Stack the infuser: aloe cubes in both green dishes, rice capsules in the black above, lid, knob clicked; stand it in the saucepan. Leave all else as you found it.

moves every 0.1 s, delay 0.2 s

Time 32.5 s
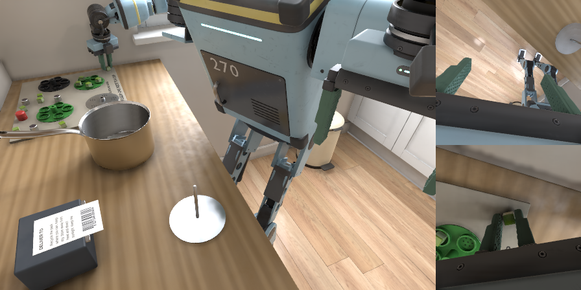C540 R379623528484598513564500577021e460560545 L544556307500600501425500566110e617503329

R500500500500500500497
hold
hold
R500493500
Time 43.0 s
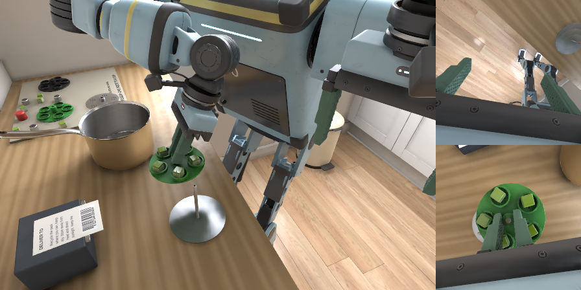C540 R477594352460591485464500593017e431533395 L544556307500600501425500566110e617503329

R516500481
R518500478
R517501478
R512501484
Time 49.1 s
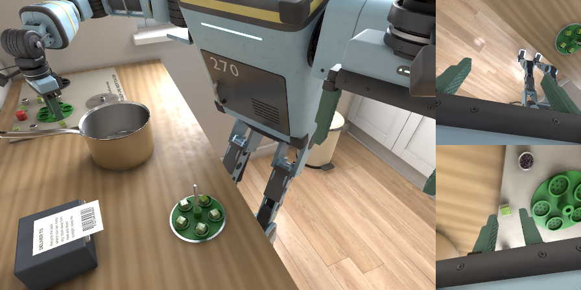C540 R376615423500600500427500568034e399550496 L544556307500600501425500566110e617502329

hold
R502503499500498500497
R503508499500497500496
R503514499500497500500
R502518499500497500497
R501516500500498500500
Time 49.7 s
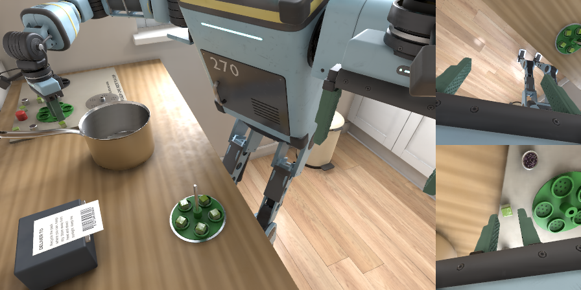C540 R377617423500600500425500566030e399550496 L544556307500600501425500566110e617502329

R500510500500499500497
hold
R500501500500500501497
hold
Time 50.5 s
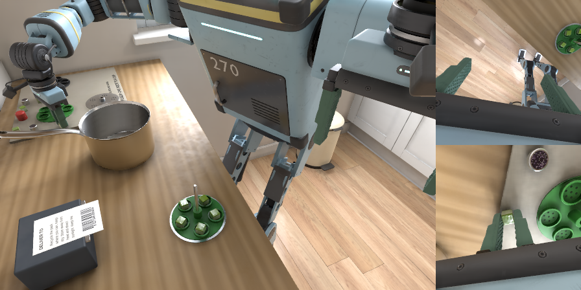C540 R377623423500600500423500564018e399552495 L544556307500600501425500566110e617502329

hold
R500494500
R499488501
R494481508500502500500
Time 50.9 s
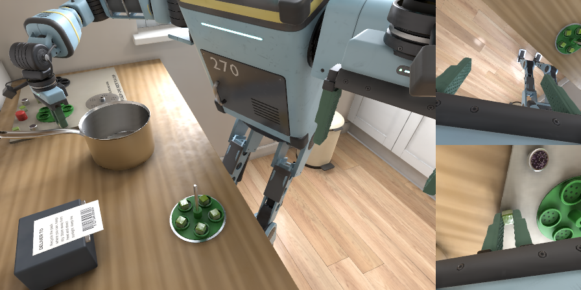C540 R377623423500600500423499564016e399552495 L544556307500600501425500566110e617502329

R489478516500504500500
R484486523500505500500
R481496527500505499500
R484501523500504499500
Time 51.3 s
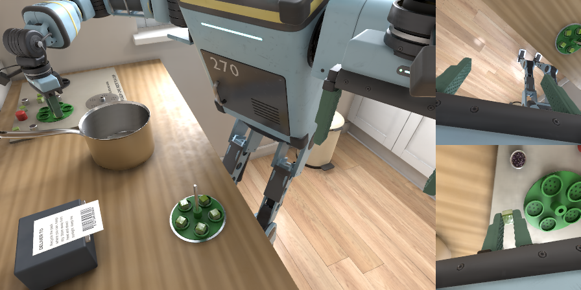C540 R374615428499600500426500567016e400550498 L544556306500600501425500566110e617502329

R490501514500503500500
R496500506
hold
hold
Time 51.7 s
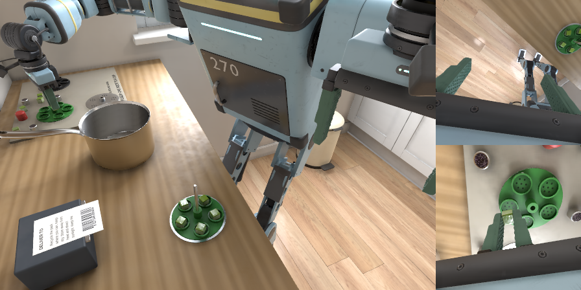C540 R368615436500600500430500571016e403550504 L544556307500600501425500566110e617502329

hold
R500504500
R500508500
R500512500
R500515500
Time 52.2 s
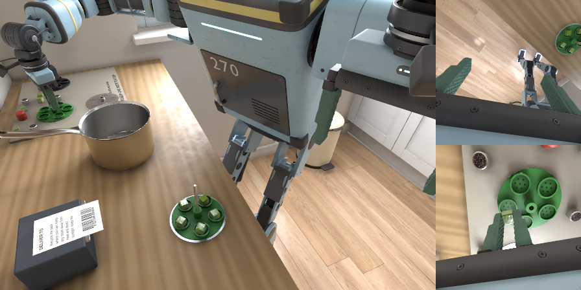C540 R368615436500600500430500571016e403550504 L544556307500600501425500566110e617502329

R500514500
R500509500500500500509
R500505500
hold
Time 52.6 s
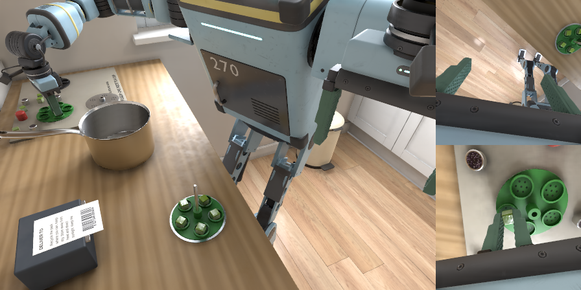C540 R368621436500600500430500571016e402551503 L544556307500600501425500566110e617502329

hold
hold
hold
R500493499
R498487498
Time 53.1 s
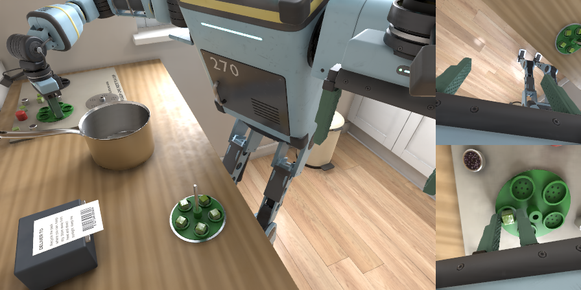C540 R368622436500600500430500571025e402551503 L544556307500600501425500566110e617502329

R490482491499501502500
R480481482497503503509e493494487
R470488473497504503500
R464496467497504503500
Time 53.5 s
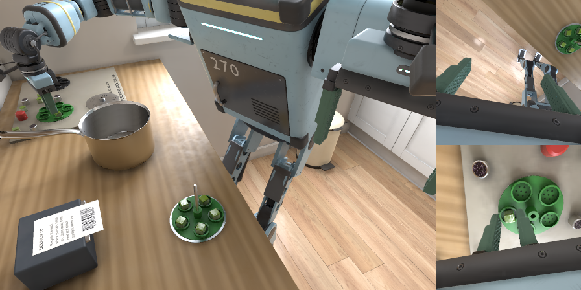C540 R365616433498600499431500572026e402551502 L544556307500600501425500566110e617502329

R464501466497503503500
R468501471498503503500
R477501480498503503500
R486501487
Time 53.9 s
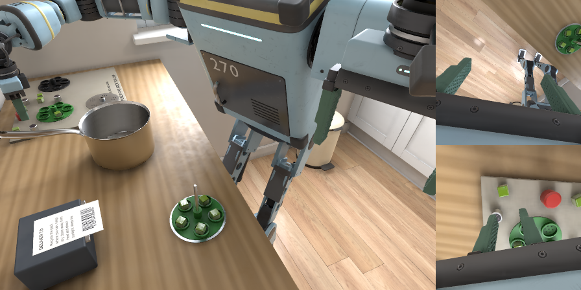C540 R350614420494600495435500576034e396550488 L544556306500600501425500566110e617503329

R493501494
hold
hold
hold
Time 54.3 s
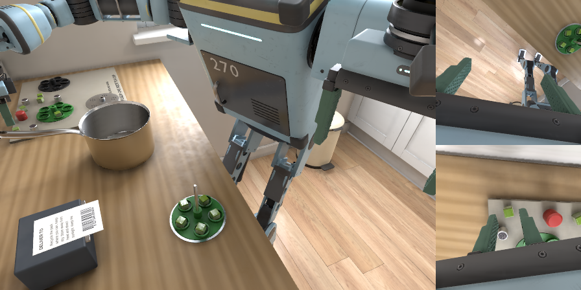C540 R345615415492599493436500577034e394551480 L544556307500600501425500566110e617503329

hold
R500503500500500500497
R501508500500501500496
R501514500
R501518501500501500497
R501516501
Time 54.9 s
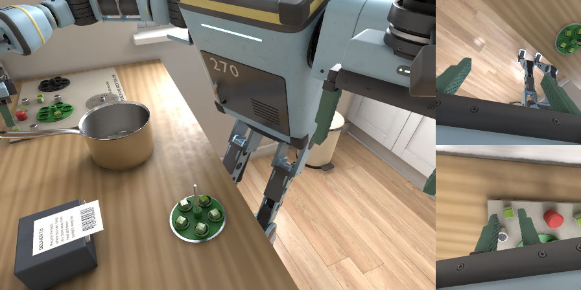C540 R345616415492599493437500577030e394551480 L544556307500600501425500566110e617503329

R501510500500500500497
hold
R500501500500500500497
hold
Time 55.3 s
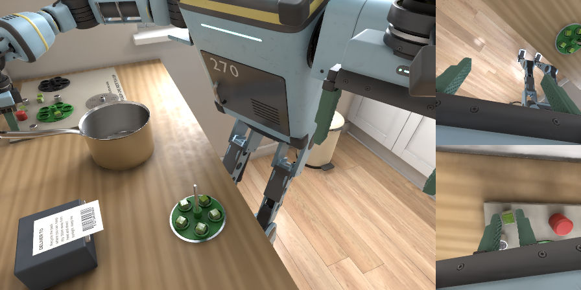C540 R345623415492599493437500578024e394553480 L544556307500600501425500566110e617503329

R500500500500500500497
hold
R500500500500500500497
hold
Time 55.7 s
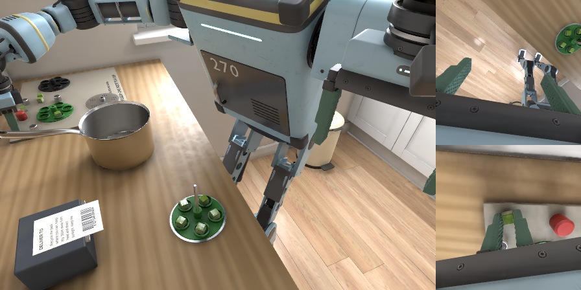C540 R345623415492599494437500578018e394553480 L544556307500600501425500566110e617503329

hold
R500493500
R501485502
R507479514e504489519
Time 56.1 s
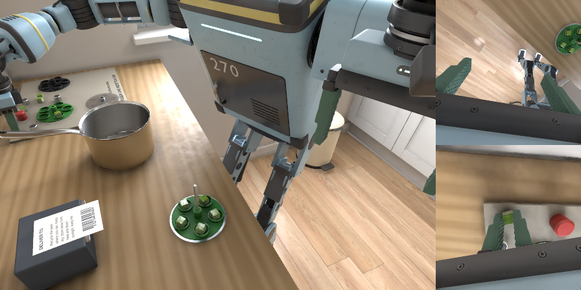C540 R345623415492599494437500578016e394553480 L544556307500600501425500566110e617503329

R515480527
R521488536
R523498539
R518501531500500500500
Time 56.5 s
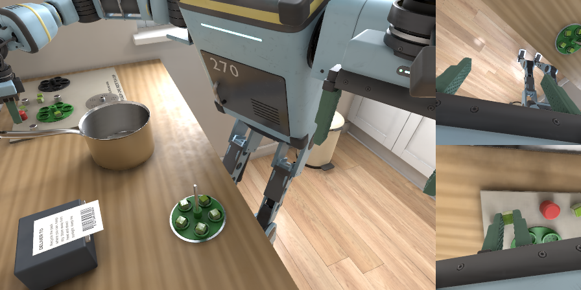C540 R348615421492599493437500578016e396550488 L544556306500600501425500566110e617502329

R511501519
R505501508
hold
hold
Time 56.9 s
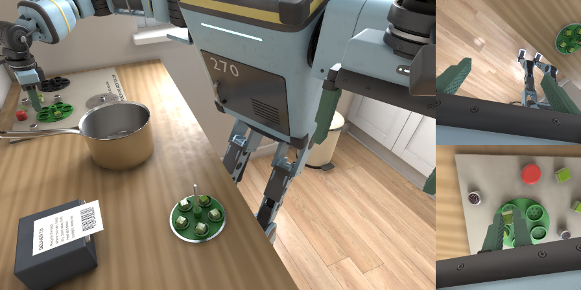C540 R356614434491599493437500578016e402550502 L544556307500600501425500566110e617503329

hold
R500503500
R500507500
R500512500
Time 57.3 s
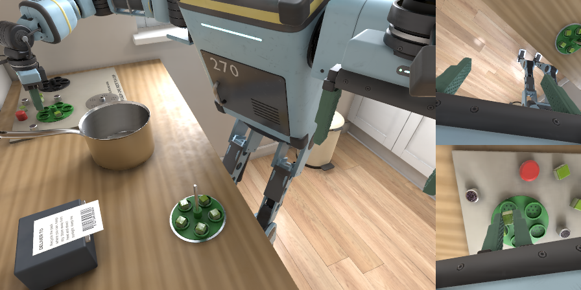C540 R357615435492599493437500578016e402550503 L544556307500600501425500566110e617503329

R500515500
R500514500
R499509500500500500509
R500505500
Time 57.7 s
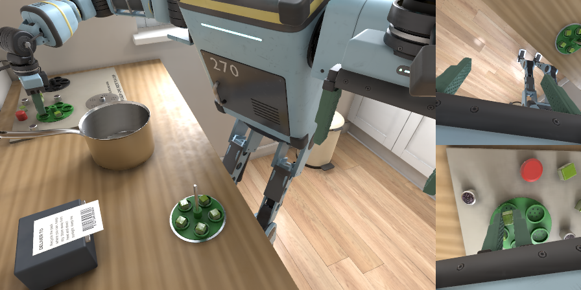C540 R357619435492599493437500578016e402551502 L544556307500600501425500566110e617503329

hold
R500500500
hold
hold
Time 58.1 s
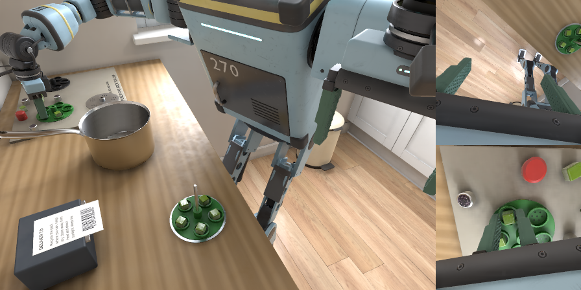C540 R357622435492599493437500578025e402551502 L544556307500600501425500566110e617503329

hold
R500494500
R499488501500502500500
R498486502500508500500
R496487502500515500500
R493489503500518500500
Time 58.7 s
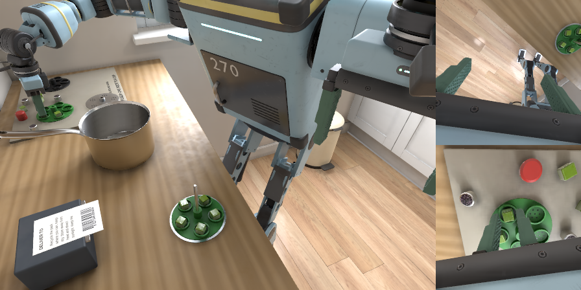C540 R356619435492599494440500580025e402551502 L544556307500600501425500566110e617503329

R490491504500519500509
R488495506500518500500
R487498506500518500500
R487500507500519500500
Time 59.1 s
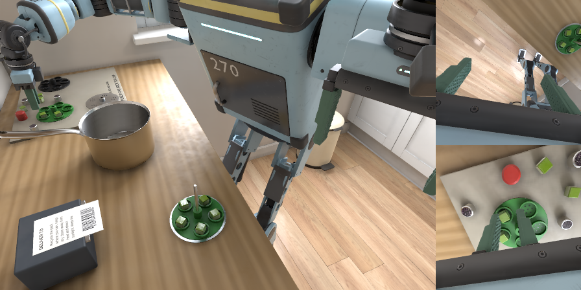C540 R353614437490599496463500593033e402550502 L544556307500600501425500566110e617503329

R486500507500519500500
R486501507500518500500e497497494
R487501506500518501500
R487500506500518501500
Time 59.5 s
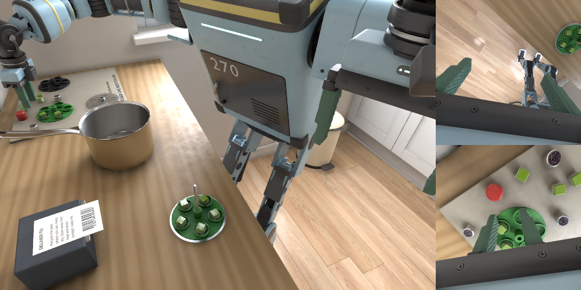C540 R347614440490599499491500600034e401550500 L544556307500600501425500566110e617503329

R487501507501518500500
R487500507500518500500
R487500506500518500500
R487500506500519500500
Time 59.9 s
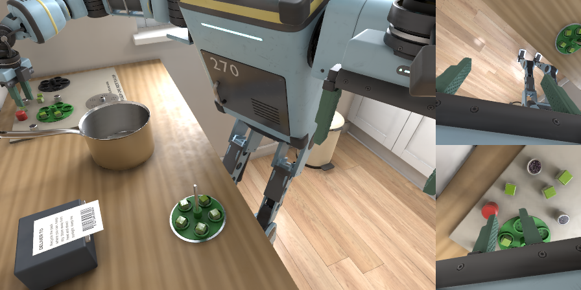C540 R341614443490599502519500598034e399550497 L544556307500600501425500566110e617502329

R487500506500518501500
R488500506500516501500
R491501505500514500500
R495501503500508500500
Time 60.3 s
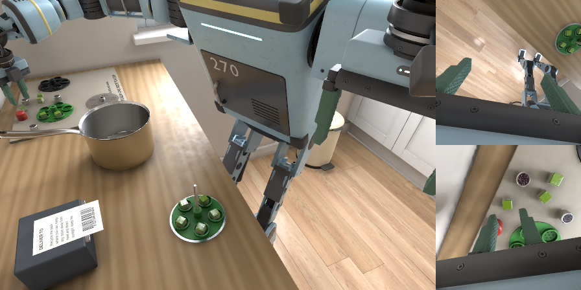C540 R335614446490599505546500589034e398550494 L544556306500600501425500566110e617502329

hold
hold
hold
R500503500500500500497
R499508500500501500496
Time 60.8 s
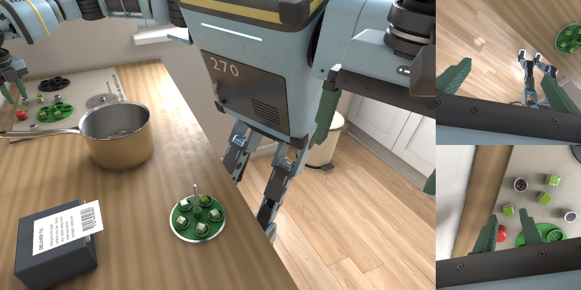C540 R333614447491599505554500584034e397550492 L544556307500600501425500566110e617502329

R499515500
R499518500500501500497
R499515500
R499510500500500500497
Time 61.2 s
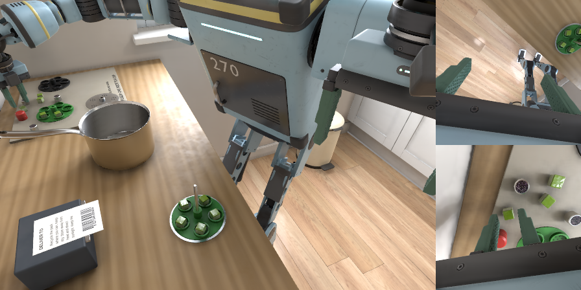C540 R333618447491599506555500583030e397551491 L544556307500600501425500566110e617502329

R500505500
R500502500500500500497
R500500500
R500499500500500500497
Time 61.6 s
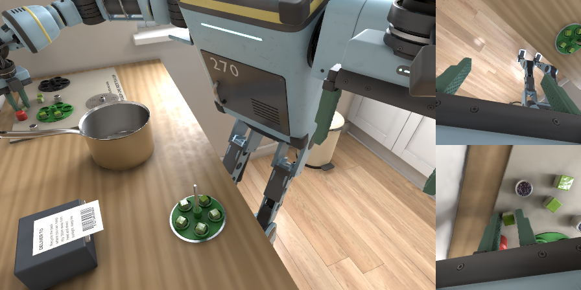C540 R333623447491599506556500583021e397553490 L544556307500600501425500566110e617502329

hold
R500500500500500500497
hold
hold
R500494500
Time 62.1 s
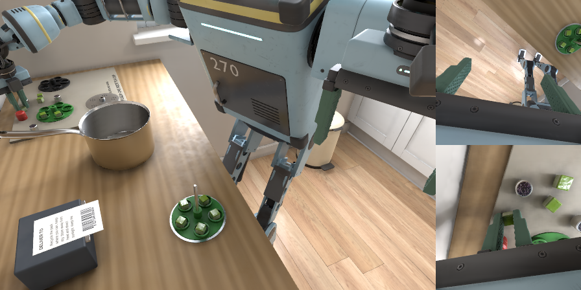C540 R333623447491599506556500583016e397553490 L544556307500600501425500566110e617502329

R502487500
R512480499
R523479499
R533486499
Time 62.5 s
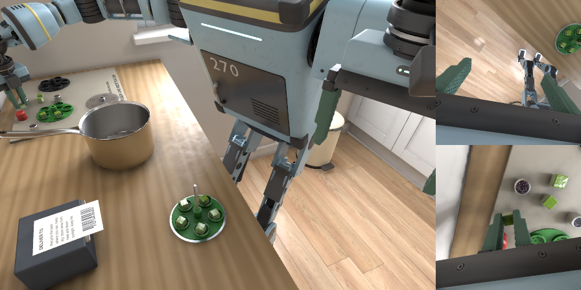C540 R334619447491599506556500583016e397552491 L544556306500600501425500566110e617502329

R538496498
R531501498
R519502499
R508501499
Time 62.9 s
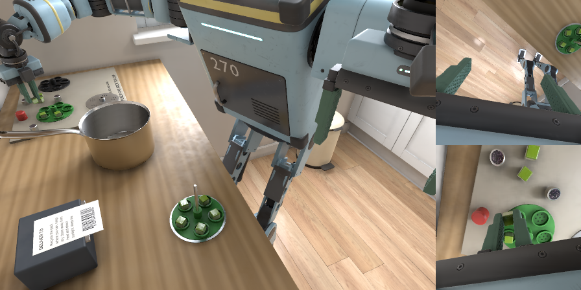C540 R348614446491599506556501583016e401550501 L544556307500600501425500566110e617502329

hold
R501500500
hold
R500501500
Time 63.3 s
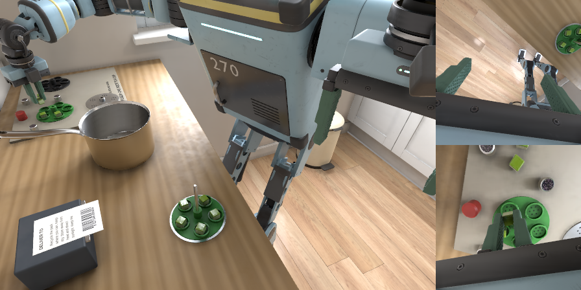C540 R351615445491599506556500583016e402550503 L544556307500600501425500566110e617502329

R499504500
R500507500
R500512500
R500515500
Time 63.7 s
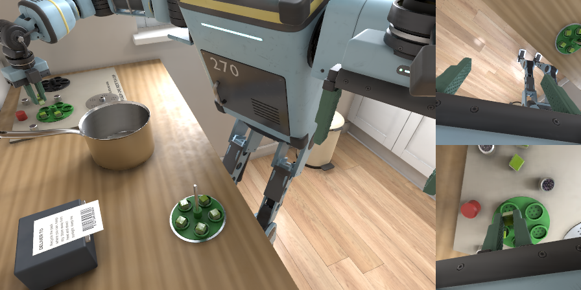C540 R351616445491599506556500583016e402550503 L544556307500600501425500566110e617502329

R500513500
R500509500500500500509
hold
hold
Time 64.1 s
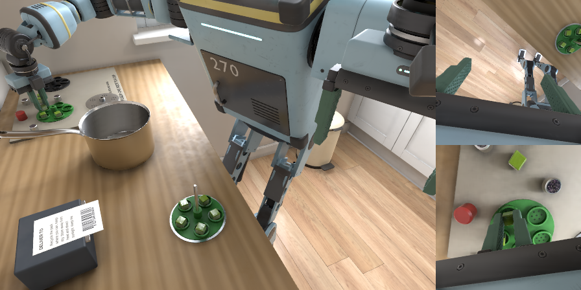C540 R351621445491599506556500583016e402551502 L544556307500600501425500566110e617502329

hold
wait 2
R500495500
R499490501500502500500
R498487502499507500500
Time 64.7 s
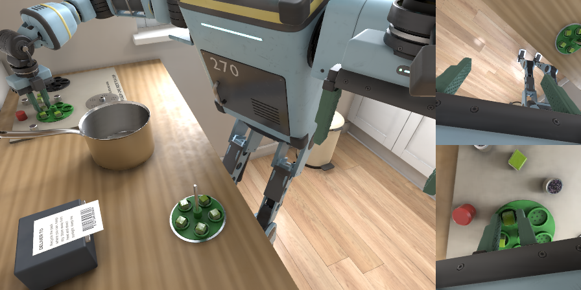C540 R351622445491599506556500583025e402552502 L544556307500600501425500566110e617502329

R498486503499513499500
R496489507499516499500
R494492509498517499509
R492495511498517499500
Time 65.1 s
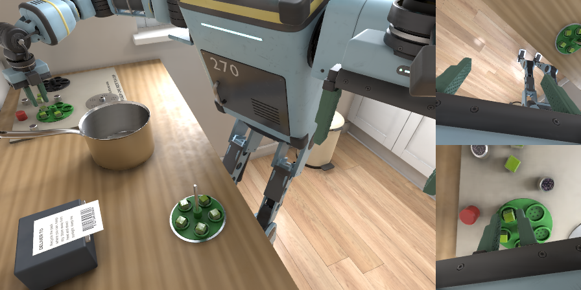C540 R351617446492600506564500577025e402551503 L544556307500600501425500566110e617502329

R492498511498517499500
R492501512498517499500
R492501512498517499500
R491501512498517499500
